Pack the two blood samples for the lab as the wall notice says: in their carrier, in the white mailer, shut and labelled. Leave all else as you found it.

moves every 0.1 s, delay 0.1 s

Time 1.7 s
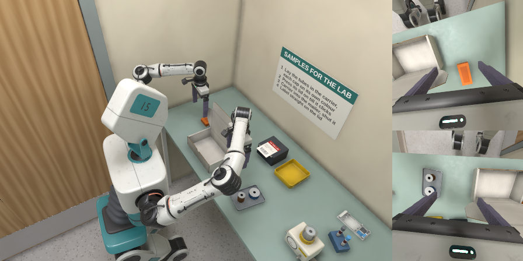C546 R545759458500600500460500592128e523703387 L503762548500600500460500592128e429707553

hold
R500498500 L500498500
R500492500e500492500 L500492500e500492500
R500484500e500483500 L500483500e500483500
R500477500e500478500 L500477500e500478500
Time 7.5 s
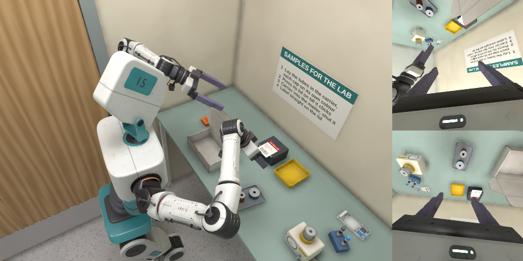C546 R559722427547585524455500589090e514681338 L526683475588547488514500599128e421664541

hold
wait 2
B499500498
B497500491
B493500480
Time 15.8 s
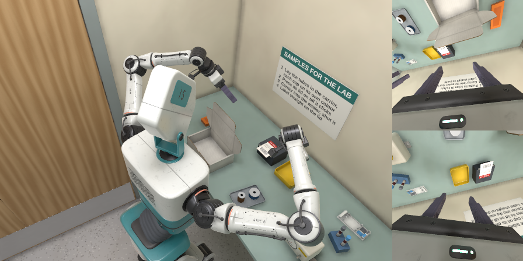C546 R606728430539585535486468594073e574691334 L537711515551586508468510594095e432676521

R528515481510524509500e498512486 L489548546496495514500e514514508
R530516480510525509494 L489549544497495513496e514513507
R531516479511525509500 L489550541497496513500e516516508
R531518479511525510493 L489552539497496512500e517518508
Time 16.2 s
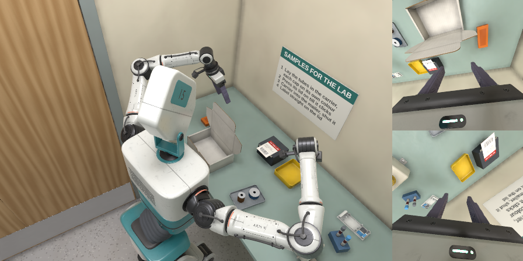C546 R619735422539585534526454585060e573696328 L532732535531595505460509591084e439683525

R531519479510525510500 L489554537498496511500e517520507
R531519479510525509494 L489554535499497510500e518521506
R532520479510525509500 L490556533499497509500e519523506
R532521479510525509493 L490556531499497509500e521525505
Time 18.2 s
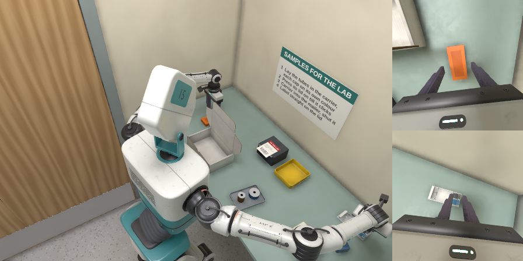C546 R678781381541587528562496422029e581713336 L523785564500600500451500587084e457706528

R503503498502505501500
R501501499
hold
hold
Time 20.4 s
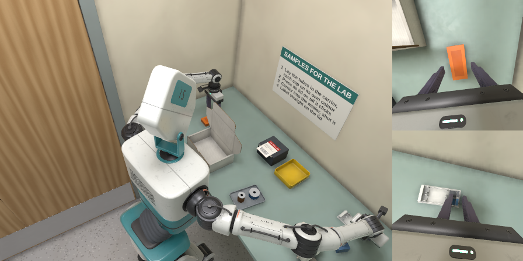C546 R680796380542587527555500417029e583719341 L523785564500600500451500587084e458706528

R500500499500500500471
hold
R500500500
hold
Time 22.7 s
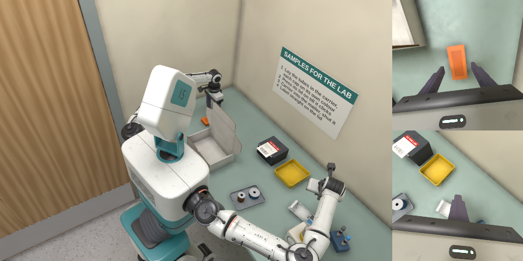C546 R627766415520587546591501459000e572710321 L523785564500600500450500587084e458706528

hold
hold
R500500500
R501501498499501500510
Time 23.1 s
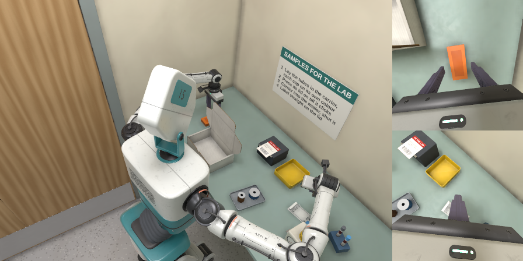C546 R624766417518587546592502460000e573710322 L523785564500600500450500587084e458706528

R503503494497503502507
R506506488493507505513
R508510480489511507500
R509515473486515509515
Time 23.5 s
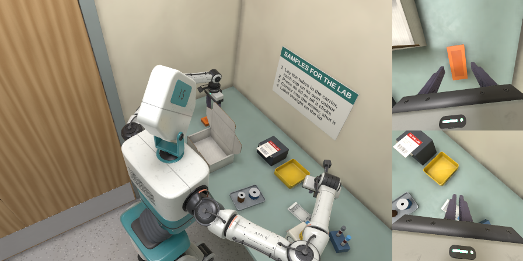C546 R626768413517591538588503453009e574709325 L523785564500600500450500587084e458706528

R507521468484518511500
R504525467483519512505
R501527469484518511500
R499525474487515509500
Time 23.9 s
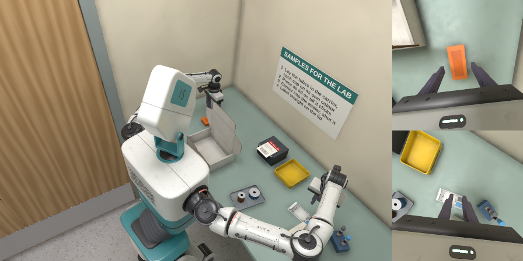C546 R628776401509598516575504434028e577707330 L523785564500600500450500587084e458706528

R498520482491511506500
R498513489494507503500
R498506495
hold
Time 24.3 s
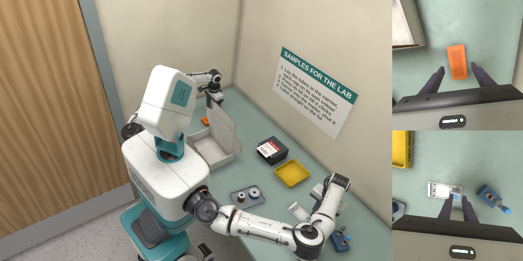C546 R627785393500600500561500421028e580707335 L523785564500600500450500587084e458706528

hold
hold
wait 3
R501508500500500501500
R502516499e501501503
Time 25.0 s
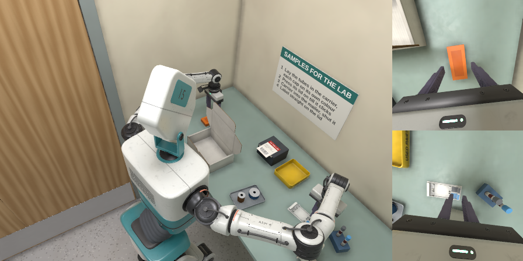C546 R627785393501600500561500421028e580708336 L523785564500600500450500587084e458706528

R502521499
R502521499
R501520499
R500516499
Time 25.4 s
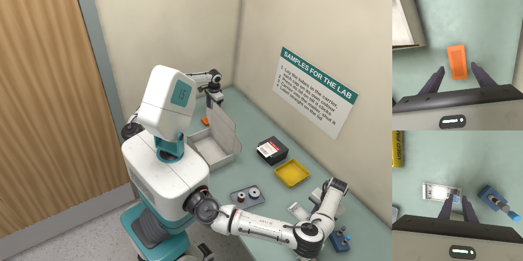C546 R628794392499600500561500421028e581710337 L523785564500600500450500587084e458706528

R500509500
hold
hold
R500499500501500500472
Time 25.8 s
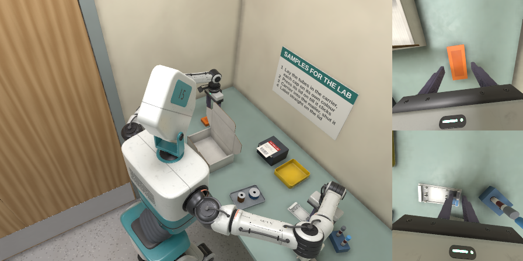C546 R628798392500600500561500421028e581710337 L523785564500600500450500587084e458706528

hold
R500500500500500500500
hold
hold
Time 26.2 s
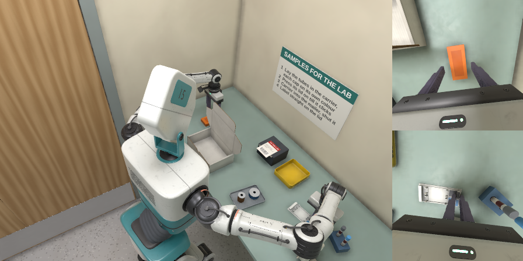C546 R628798392500600500561500421008e581710337 L523785564500600500450500587084e458706528

hold
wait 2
R499491500
R496482502499499501500
R487477509498494503500
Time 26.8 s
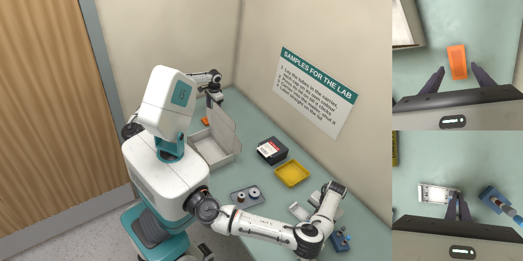C546 R628795392500600500562500421008e581710337 L523785564500600500450500587084e458706528

R477478516496489505500
R471473526496485506500
R467468534496482507500e505482528
R466468541497481505500e504480532
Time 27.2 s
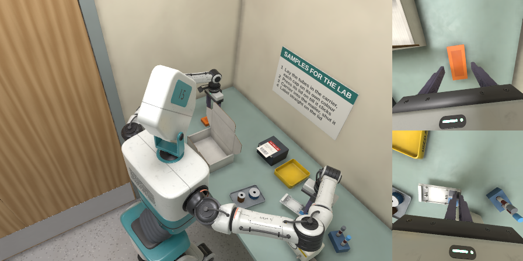C546 R616782403492599494577502436008e582704344 L523785564500600500450500587084e458706528

R468471545499482503500
R469478548500483502500
R469485551502483501500
R468495552503483500500
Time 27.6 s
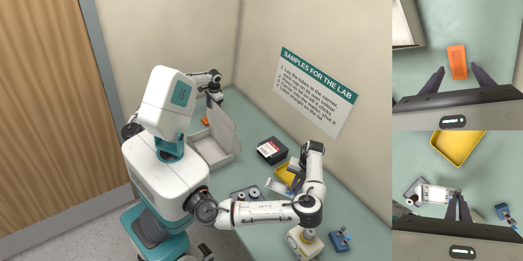C546 R604773421491599490590503456008e583699356 L523785564500600500450500587084e458706528

R468504552504484499500e499496537
R467513551504485498500e498500537
R467520549505486497500e497504536
R469527544505488498500e497509533
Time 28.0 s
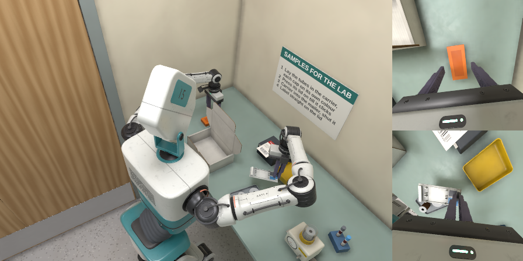C546 R588777446497600494598502482008e582698376 L523785564500600500450500587084e458706528

R472529538505489498500e496509530
R478524529504492498500e497510522
R485517519503495499500e498508514
R493508510502497500500
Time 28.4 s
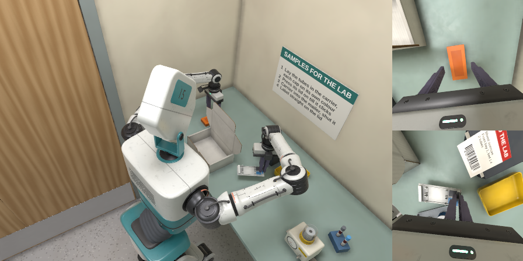C546 R578787459500600499600500494008e581702387 L523785564500600500450500587084e458706528

R498502503
hold
hold
hold
hold
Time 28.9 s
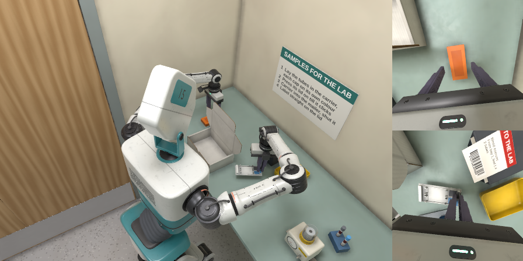C546 R578788460500600500600500495008e581702387 L523785564500600500450500587084e458706528

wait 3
R500507500
R501514500
R501518499
R500516500501500500500
